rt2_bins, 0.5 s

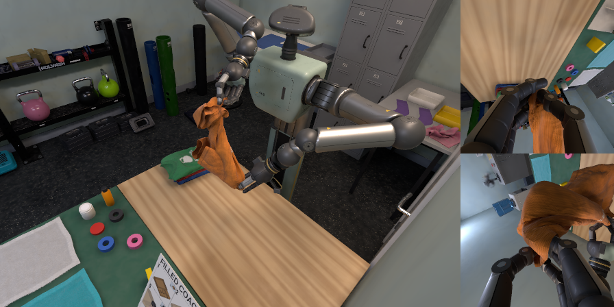R 508 56 1381, 82 30 -48, -54 19 -82, 0, tips 0 -5 144, 23 -2 145, 0 12 150, -23 -6 143. L 513 186 1077, 32 -50 -80, 94 8 32, 0, tips 0 8 145, 23 7 143, 0 -8 149, -23 2 143. Base. Camera 1040 601 1824, -55 -51 -66, -70 71 3

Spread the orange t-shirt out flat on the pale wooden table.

0 128 128 128 128 128 128 255 128 128 128 128 128 128 128 128 128 128 128 128 128 128 128 128 128 128 95 128 168 132 128 90 130 128 89 130 128 94 130 128 128 128
